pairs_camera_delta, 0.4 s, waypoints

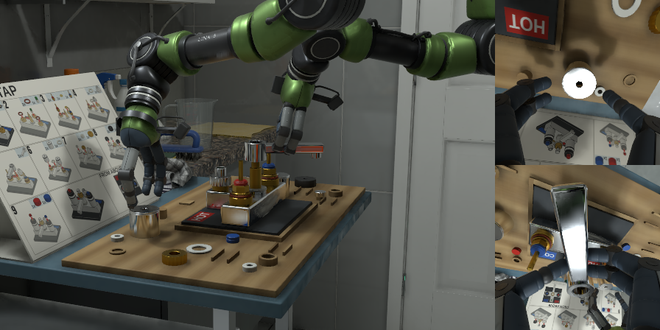R 59 -25 1277, -26 95 18, 7 20 -98, 18, tips 0 -18 128, 12 18 130, -12 18 130. L -180 51 1194, 0 98 21, -26 20 -94, 67, tips 0 42 141, 12 -41 143, -12 -42 142. Base. Camera 379, 0 -98 -21

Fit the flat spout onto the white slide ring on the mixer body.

R: position x=+0 y=+15 z=+3 rotation rx=-1.2 ry=+0.0 rz=-0.1 grip=-15 thumb thumb_x=+0 thumb_y=+11 thumb_z=-6 index index_x=+0 index_y=-10 index_z=-4 middle middle_x=+0 middle_y=-10 middle_z=-4 | L: position x=+0 y=+0 z=+0 grip=-1 thumb thumb_x=+0 thumb_y=+0 thumb_z=-1 index index_x=+0 index_y=+0 index_z=+0 middle middle_x=+0 middle_y=+0 middle_z=+0 | base forward=+0 left=+0 turn_left=+0.0
